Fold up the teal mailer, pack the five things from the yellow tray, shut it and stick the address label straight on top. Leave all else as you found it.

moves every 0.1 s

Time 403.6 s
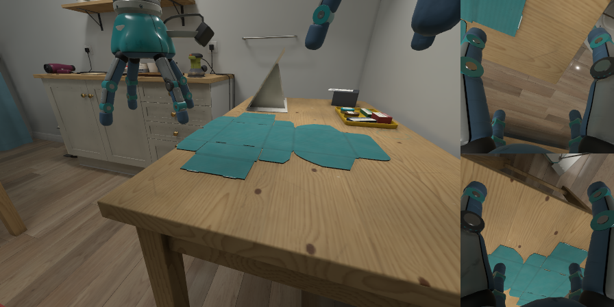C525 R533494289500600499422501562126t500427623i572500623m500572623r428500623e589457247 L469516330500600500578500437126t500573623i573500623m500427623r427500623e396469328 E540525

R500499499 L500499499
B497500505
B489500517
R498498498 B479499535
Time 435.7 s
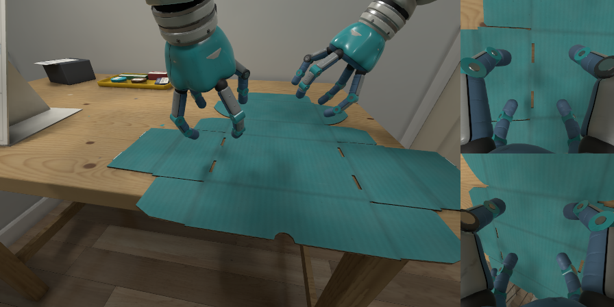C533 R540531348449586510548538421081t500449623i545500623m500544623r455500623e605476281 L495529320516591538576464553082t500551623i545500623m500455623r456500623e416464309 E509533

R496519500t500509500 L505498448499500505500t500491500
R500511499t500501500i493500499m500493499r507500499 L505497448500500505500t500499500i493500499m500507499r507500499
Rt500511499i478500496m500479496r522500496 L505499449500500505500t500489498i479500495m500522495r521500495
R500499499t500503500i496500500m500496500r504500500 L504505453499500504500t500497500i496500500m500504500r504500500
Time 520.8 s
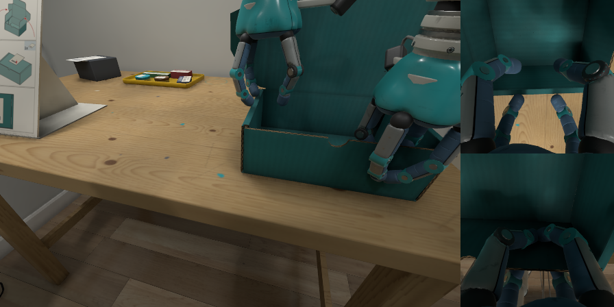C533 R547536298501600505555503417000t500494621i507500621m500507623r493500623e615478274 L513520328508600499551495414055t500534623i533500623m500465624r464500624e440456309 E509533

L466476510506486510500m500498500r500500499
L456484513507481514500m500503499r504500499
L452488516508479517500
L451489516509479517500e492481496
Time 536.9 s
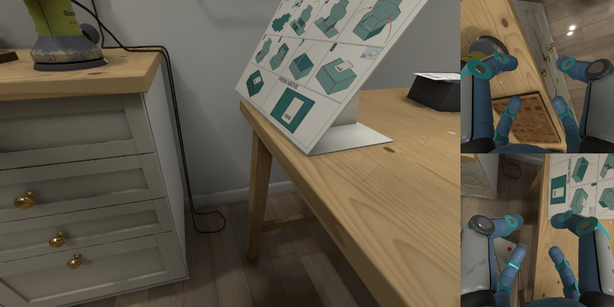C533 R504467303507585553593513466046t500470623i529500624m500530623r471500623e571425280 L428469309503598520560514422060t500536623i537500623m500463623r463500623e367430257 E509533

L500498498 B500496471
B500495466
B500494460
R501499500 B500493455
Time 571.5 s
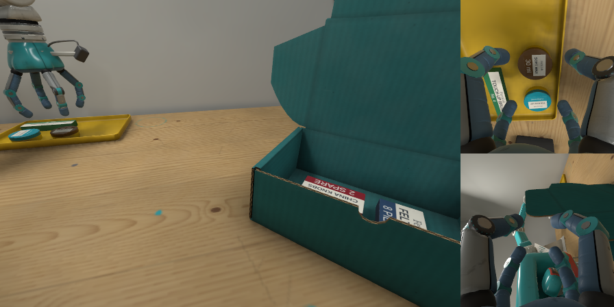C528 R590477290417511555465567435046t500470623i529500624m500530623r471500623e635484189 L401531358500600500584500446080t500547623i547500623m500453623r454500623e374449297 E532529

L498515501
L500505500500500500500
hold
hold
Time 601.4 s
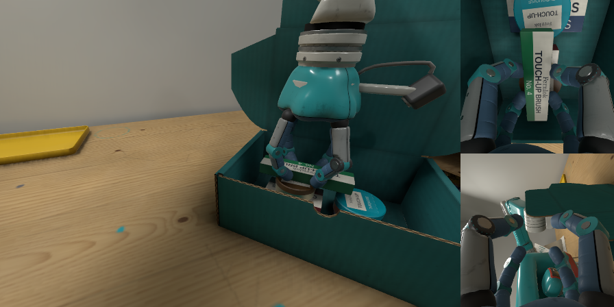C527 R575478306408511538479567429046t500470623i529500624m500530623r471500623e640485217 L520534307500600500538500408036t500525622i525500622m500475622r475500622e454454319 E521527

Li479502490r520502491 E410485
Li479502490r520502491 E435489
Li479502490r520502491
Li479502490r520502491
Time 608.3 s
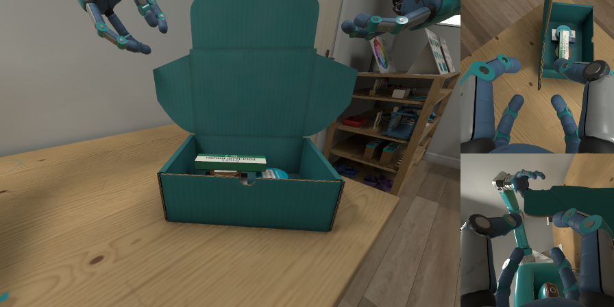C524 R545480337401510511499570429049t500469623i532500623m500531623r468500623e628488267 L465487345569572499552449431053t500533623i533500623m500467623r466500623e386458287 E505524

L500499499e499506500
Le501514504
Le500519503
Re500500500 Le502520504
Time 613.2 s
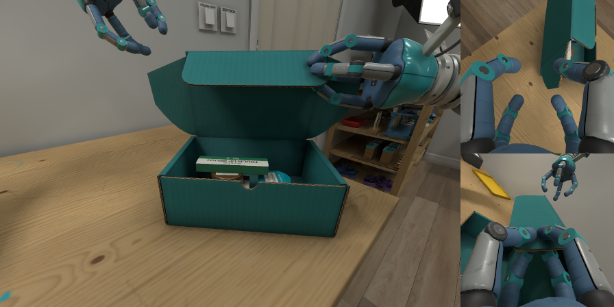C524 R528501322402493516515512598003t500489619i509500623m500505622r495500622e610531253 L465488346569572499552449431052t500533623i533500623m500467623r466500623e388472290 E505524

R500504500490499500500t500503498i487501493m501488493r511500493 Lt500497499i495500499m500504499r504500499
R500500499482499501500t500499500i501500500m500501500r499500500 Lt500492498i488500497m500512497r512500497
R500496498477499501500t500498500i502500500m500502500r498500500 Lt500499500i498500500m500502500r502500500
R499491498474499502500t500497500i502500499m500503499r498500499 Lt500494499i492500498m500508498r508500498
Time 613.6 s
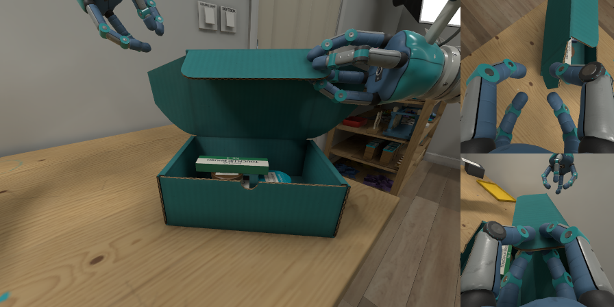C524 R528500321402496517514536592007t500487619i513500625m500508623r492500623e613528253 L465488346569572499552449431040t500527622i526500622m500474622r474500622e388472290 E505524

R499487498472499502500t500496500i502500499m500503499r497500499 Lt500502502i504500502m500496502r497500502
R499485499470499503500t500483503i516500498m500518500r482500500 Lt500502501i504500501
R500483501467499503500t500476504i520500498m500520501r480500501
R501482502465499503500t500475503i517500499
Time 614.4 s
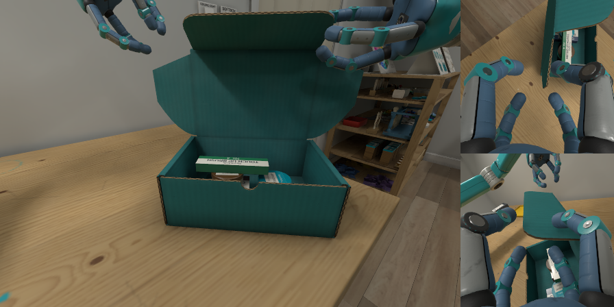C524 R532488323401504516510594533052t500464624i530500623m500529623r471500623e625509260 L465488346569572499552449431045t500529623i529500623m500471623r471500623e388472290 E505524

R529494499490500501500t500510500
R529496498496499498500
R527496499502498489500t500502500
R525494500508496480500
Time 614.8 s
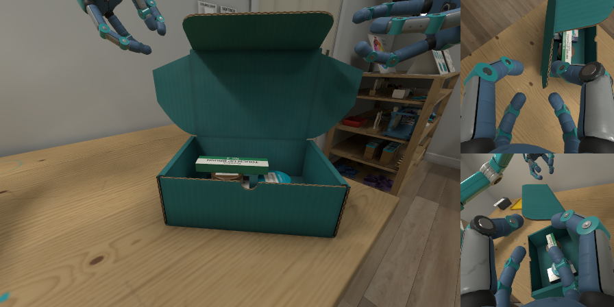C524 R545487323402515514519593531045t500471623i530500623m500529623r471500623e631503256 L465488346569572499552449431045t500529623i529500623m500471623r471500623e388472290 E505524

R520492500511495473500
R514493501513495470500
R511493501514494469500
R510493502513494470500
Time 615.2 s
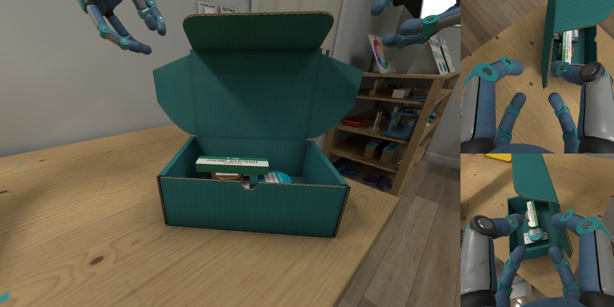C524 R551486324416552513551570550045t500471623i530500623m500529623r471500623e634486261 L465488346569572499552449431045t500529623i529500623m500471623r471500623e388472290 E505524

R508496509512495472500
R504500516511496476500
R500504520507497485500
R497507520
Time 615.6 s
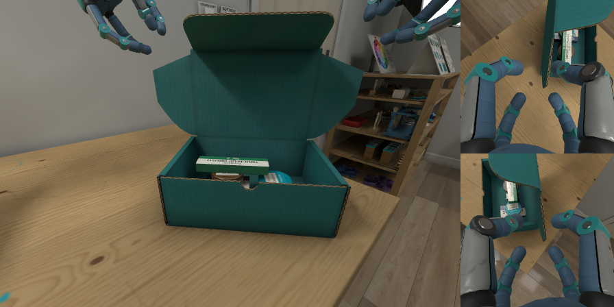C524 R553487332433572517564546561045t500471623i530500623m500529623r471500623e629476268 L465488346569572499552449431045t500529623i529500623m500471623r471500623e388472290 E505524

R497505512
hold
hold
hold
hold
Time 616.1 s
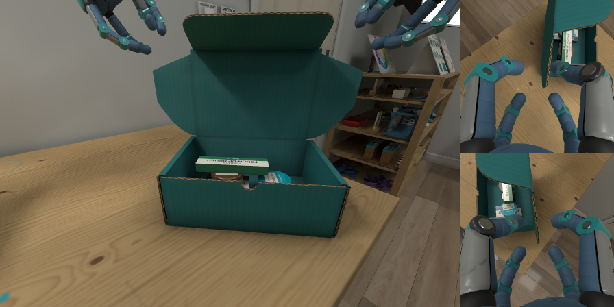C524 R552488334433572517564546561045t500471623i530500623m500529623r471500623e627476270 L465488346569572499552449431045t500529623i529500623m500471623r471500623e388472290 E505524

hold
R493509500 L508507493501498500500
R485519501499500501500 L516517488502496501500
R479524502 L521524488503496501500
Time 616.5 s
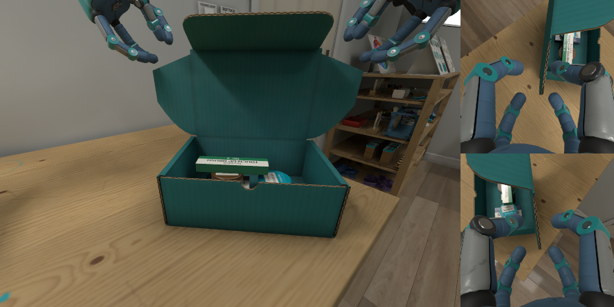C524 R548494334432572516564547561045t500471623i530500623m500529623r471500623e626479271 L469493343569573503554451432045t500529623i529500623m500471623r471500623e387474289 E505524

R478523503499501501500 L523525491502497501500
R483518502496505499500 L520520494499495502500
R489512501493510497500 L514514497495491503500
R495504499489516495500 L506506498490484506500
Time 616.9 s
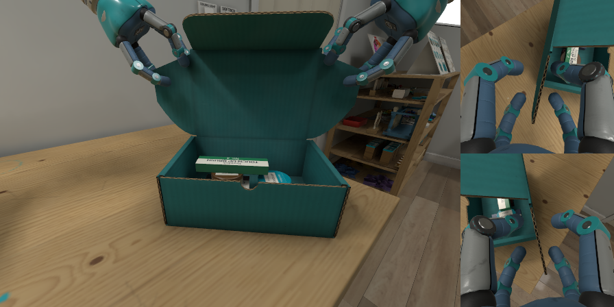C524 R542502335436575517571549550045t500471623i530500623m500529623r471500623e623481274 L476501341566575507563450440045t500529623i529500623m500471623r471500623e388477290 E505524

R499500498485520494500 L500501498486479508500
R501498498486519494500 L498497499487480508500
R501499499489515496500 L498498499489484506500
R500499498492511498500 L499499498492489504500
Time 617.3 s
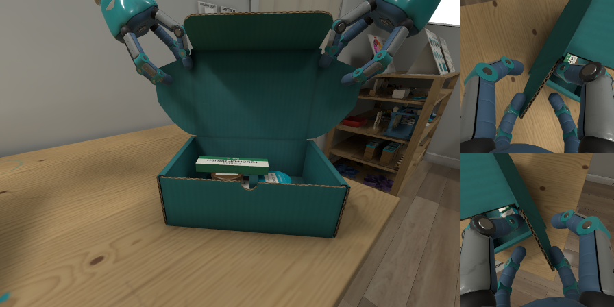C524 R543502335446583517584550521045t500471623i530500623m500529623r471500623e621476276 L476502341556583508580449469045t500530623i529500623m500471623r471500623e390472292 E505524

R500498496494510500500 L500499496494491502500
R499499493492513502500 L500499494492487500500
R499499492489517503500 L500499492489482499500
R498500491487520505500 L501500491487480497500
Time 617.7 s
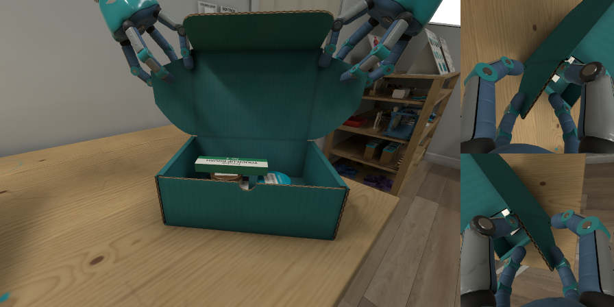C524 R542502332448583517584554495045t500470623i530500623m500529623r471500623e621475276 L476502339554584509584446494046t500530623i529500623m500471623r471500623e390470291 E505524

R497500491486521507500 L501500491486480496500
R496500491486521509500 L502500491485480494500t500499500
R494501491486519510500m500501500 L503501491485481492500
R494501492487518512500 L504501492485482490500t500498500m500499500
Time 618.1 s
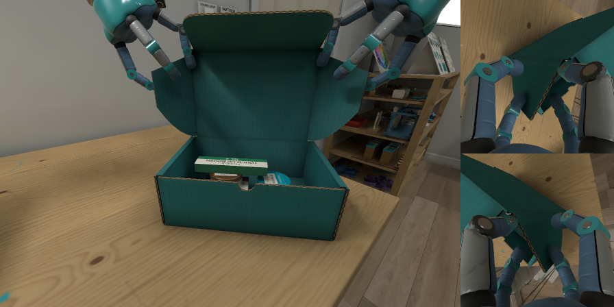C524 R540502329442580517570559461046t500470624i530500623m500528623r471500623e623476274 L477502335560579507575440528046t500531624i529500623m500472623r471500623e387471290 E505524

R494501493487517515500t500502499 L505501493484483488500
R493501495487515518500 L505502494484485486500t500496499
R493502495488513520500t500503499 L505503494485487484500m500499500
R493502496490512521500t500504499m500502501 L505503495486488482500
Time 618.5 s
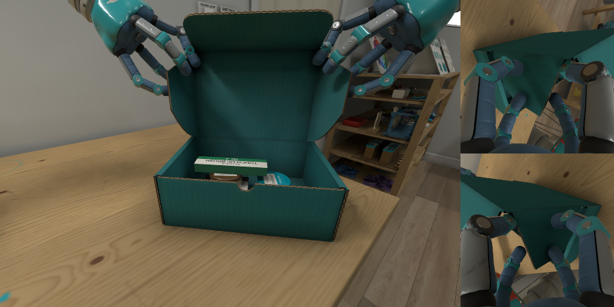C524 R537503327427566518543565437048t500468624i530500623m500529623r471500623e627482270 L481502332575566505553435555048t500532624i529500623m500471623r471500623e384476287 E505524

R493502497492510520500e509518486 L505504496488490482500t500494498
R495503498494507517500t500504499i498500499m500500501r501500500e506516489 L503504498491493485500t500493498
R497503499496504513500t500506498i493500498m500493498r507500498e503517491 L502504499494495488500t500492498
R499503498500502507500t500509497i489500497m500489497r510500497 L500504498498497493500t500493498i496500499m500503499r505500499
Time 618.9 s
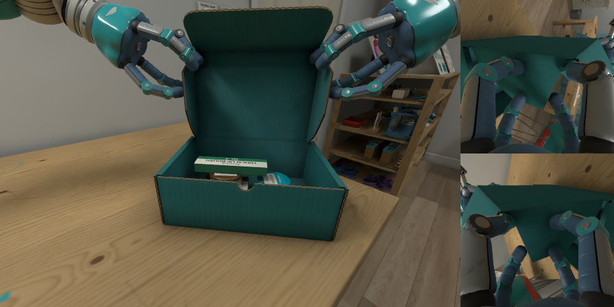C524 R534503326416550520523567429048t500467624i526500622m500528623r474500622e629489266 L483502331586550506534433565050t500534624i529500623m500470623r471500623e381484284 E505524

R499504496504501502500t500510497r510500497 L498505496502499497500t500490497i491500497m500509498r510500497
R500506492509501500500r505500498 L497508492508499499500t500488496i488500496m500513496r513500495
R500508488512501499500t500508498i499500500m500496499r502500499 L496510489512499499500m500512497
R500512485516501498500t500507499i502500501m500498500r501500500 L496513485515499498500t500489497i495500499m500508498r505500498
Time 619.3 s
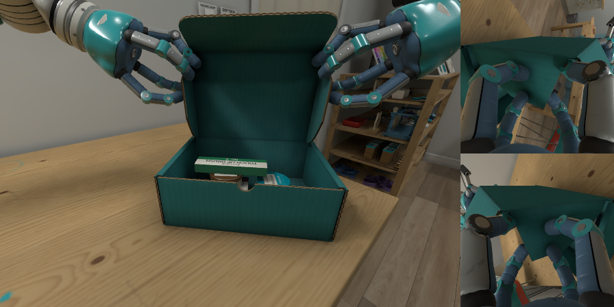C524 R533505322416547528523577440044t500467623i521500621m500525622r477500621e632491262 L483504327587547513533423555045t500534623i521500620m500475621r478500621e377486281 E505524

R500514484518501498500t500506499i503500501m500499500r499500500 L496516485518499498500t500490497i499500500m500504499r503500499
R500517484519501498500t500505499i505500502m500502501r498500501 L496518484519499498500i501500501
R500518486519500498500i504500501m500503501 L497520486518499498500t500491498m500502500r502500499
R501517488517500499500m500504501r498499500 L497519488516500498500i502501501r502501499
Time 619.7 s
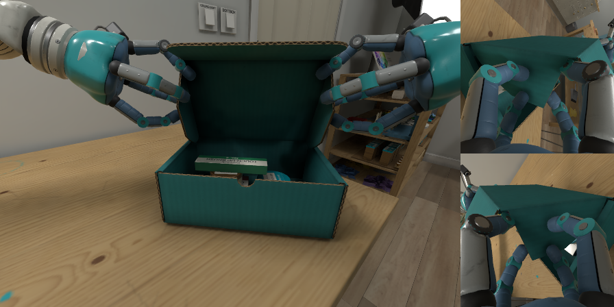C524 R533510315417539540525590464046t500466624i525500622m500526622r476500622e636494254 L482510321588539526531410531044t500534623i522500621m500476621r478500621e372487274 E505524

R501515491515501499500t500505499m500502501 L497517491514500498500t500490498i500501501r503501499
R501511494511501499500t500506499i499500500m500499500r500500499 L498513494510500498500
R501507497507500500500t500508498i497500499m500496499r502500499 L499509496506500499500t500491498i499501500m499502500r502501500
R501503499t500509497i496500498m500494498r504500499 Lm500503500r501500500
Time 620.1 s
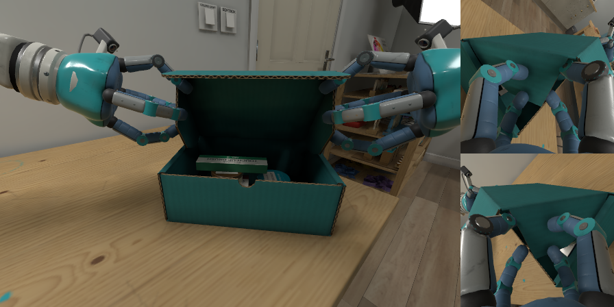C524 R533514312417534545526594477046t500467624i524500622m500526622r476500621e637499249 L482513318589534531530406518043t500533623i523500621m500476621r479500621e369491270 E505524

Rt500508498i497500499 L499503500t500493498i499500500m500501500r499500500
Ri499500500m500497500r501500501 Lt500494499i501500501
Rt500505499i502500501m500499500r498500501 Lt500495499i502500501m500499501r498500501
R501499500t500504499i503500501m500501501r497500501 Lt500496499i504500501m500497501r495500501
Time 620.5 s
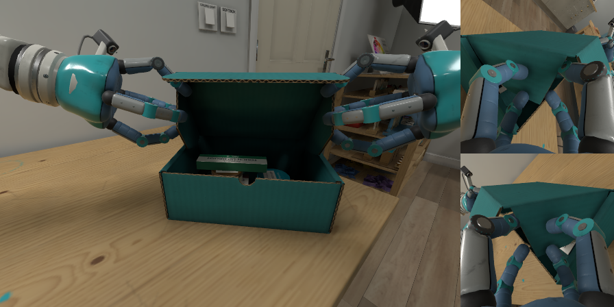C524 R533514312417534545526594477042t500469623i523500622m500525622r477500622e637499249 L482514318589534531530406518042t500532623i523500622m500476622r478500622e369492269 E505524

R503497493t500497501i510500502m500508502r490500502 Lr495500501
R507493486500501500500t500484501i523500502m500521502r477500502 Li503500501m500497501
R520492486500500498500t500475500i530500501m500529501r470500501 Lm500497501
R531490491501499495500t500478499i525500500m500525500r475500500 Lt500497500i502500500r498500501
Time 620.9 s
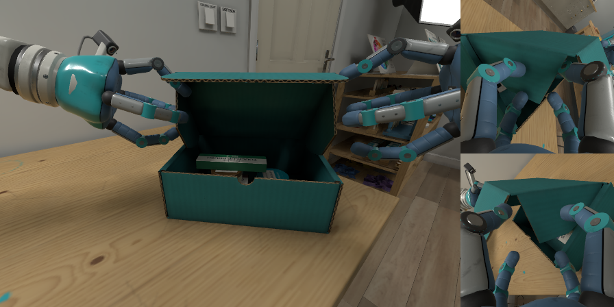C524 R539512308418536545528593477082t500451624i547500624m500546624r453500624e641495244 L482514318589534531530406518043t500531623i527500623m500474622r473500622e369492269 E505524

R527481496501497485500i515500499m500515499r485500499e513448492 Li501500500
R515472500501496475500e504452509
R507468502501496470500
R505469503501496469500
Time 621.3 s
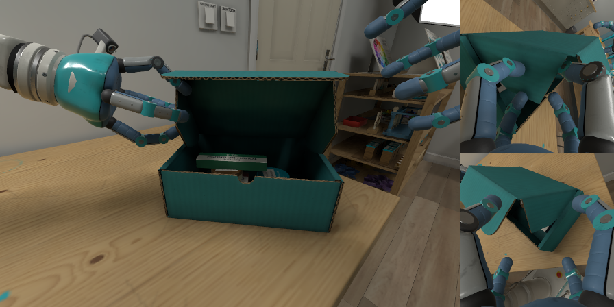C524 R546501308434562542560578482100t500443623i556500623m500556623r444500623e643474245 L481513318589534531529406519044t500532624i527500623m500474622r472500623e369491269 E505524

R503470503500494469500
R499473503500491470500
R490480504500486473500 Li501500500
R481487506499481477500
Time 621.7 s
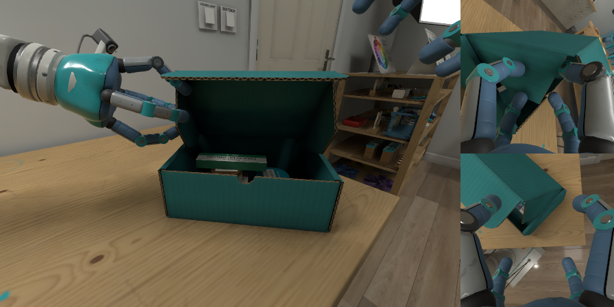C524 R544492310458584534589546496100t500443623i556500623m500556623r443500623e634464262 L481513318589534531530406519044t500531624i528500623m500473622r472500623e369491269 E505524

R475493508497478480500
R473496508496476481500
R472498507496475481500
R471498507497475482500
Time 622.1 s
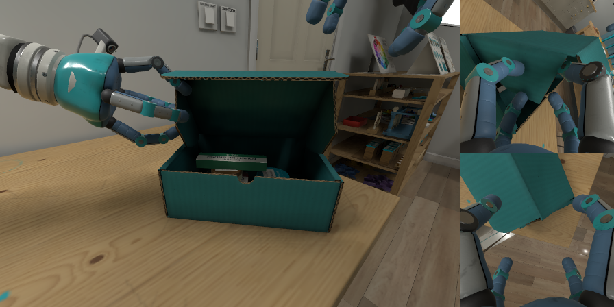C524 R533491312474595516594521528100t500443623i556500623m500556623r443500623e615460279 L481513318589534531530406519044t500531624i528500623m500473622r472500623e369491269 E505524

R470497507497476482500
R469497507497476482500
R463498507497477484500
R456499507497481486500
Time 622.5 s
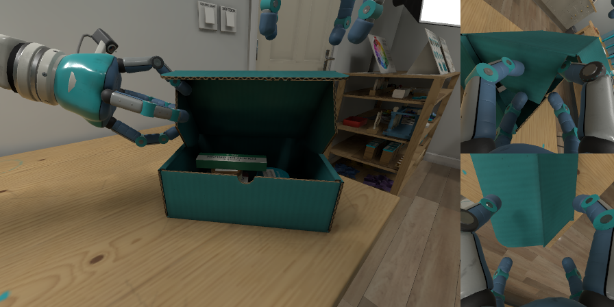C524 R519491315495600506581501558100t500443623i556500623m500556623r443500623e592454290 L481513318589534531530406519044t500531624i528500623m500473622r472500623e369491269 E505524

R451501506498488491500
R449502505500495496500
R458502504
R469501503
